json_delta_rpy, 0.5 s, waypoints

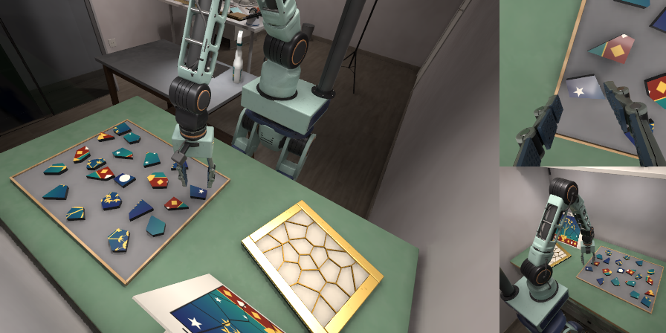R 431 -17 86, -1 -1 -100, 58 -82 0, 61. Base. Camera 754 327 628, -62 -33 -71, -56 82 11

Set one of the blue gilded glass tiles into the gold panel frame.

{"arm": {"position": {"x": -6.0, "y": -4.3, "z": -49.1}, "rotation": {"roll": 0.4, "pitch": -0.2, "yaw": 10.2}}, "base": {"forward": -0.1, "left": 0.2, "turn_left": 0.0}}
